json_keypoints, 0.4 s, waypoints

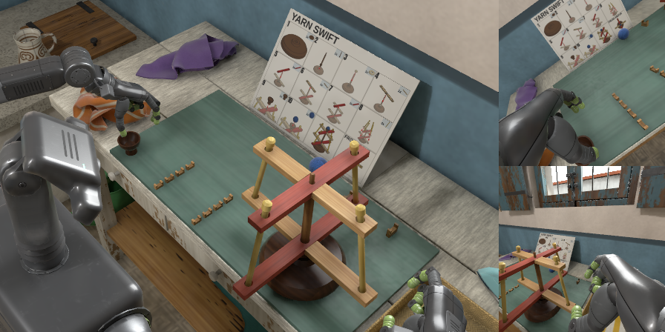R 383 -386 325, 13 69 -71, 94 14 31, 33, tips 15 13 110, 15 80 110, 7 43 74, -10 40 66, -21 39 60. L 439 397 131, -4 -15 -99, -99 14 2, 72, tips 15 -3 125, 23 -90 125, 6 -90 125, -10 -40 66, -21 -39 60. Base. Camera -108 -576 1119, 48 50 -72, 73 -69 0
{"right": {"points": [367.4, -469.4, 410.2, 358.0, -389.7, 317.1, 408.2, -382.3, 333.7], "thumb": [15.3, 13.4, 109.5], "index": [15.2, 80.2, 110.3], "middle": [6.6, 43.2, 74.1], "ring": [-9.8, 40.3, 66.1], "little": [-21.4, 39.3, 59.9]}, "left": {"points": [444.6, 415.3, 249.0, 394.0, 403.4, 131.5, 484.9, 391.0, 129.5], "thumb": [14.9, -3.3, 124.5], "index": [23.3, -89.9, 125.4], "middle": [6.3, -90.3, 125.3], "ring": [-9.5, -40.0, 66.1], "little": [-20.9, -39.4, 59.6]}, "base": [0.0, 0.0, 0.000]}

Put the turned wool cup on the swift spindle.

{"right": {"points": [367.1, -469.1, 410.4, 357.7, -389.5, 317.2, 407.9, -382.0, 333.9], "thumb": [14.7, 12.6, 109.9], "index": [15.9, 80.6, 110.7], "middle": [6.6, 44.0, 73.4], "ring": [-9.7, 39.9, 65.5], "little": [-21.2, 39.4, 60.0]}, "left": {"points": [426.1, 445.4, 219.0, 380.7, 450.5, 98.9, 472.2, 440.3, 99.2], "thumb": [15.0, -3.0, 124.5], "index": [23.2, -89.9, 125.4], "middle": [6.3, -90.0, 125.3], "ring": [-9.5, -39.9, 66.1], "little": [-20.6, -39.4, 59.7]}, "base": [0.0, -0.1, 0.000]}
